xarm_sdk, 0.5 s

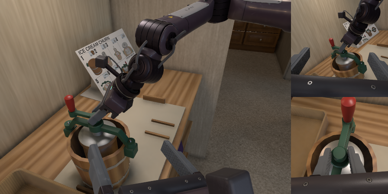R 618 35 256, 68 21 -71, 30 -95 0, 30. L 409 211 382, 73 -68 -7, -66 -66 -36, 110. Camera 316 388 615, 32 -76 -56, -93 -37 -2
right.set_servo_cartesian([617.7, 34.6, 256.4, 179.7, -45.0, 17.7])
right.set_gripper_position(235)
left.set_servo_cartesian([408.8, 211.3, 382.0, -101.2, -68.6, -122.6])
left.set_gripper_position(850)

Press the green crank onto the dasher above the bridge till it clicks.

right.set_servo_cartesian([611.9, 32.1, 271.2, 179.5, -44.9, 17.8])
right.set_gripper_position(385)
left.set_servo_cartesian([409.0, 211.0, 381.9, -101.4, -68.5, -122.5])
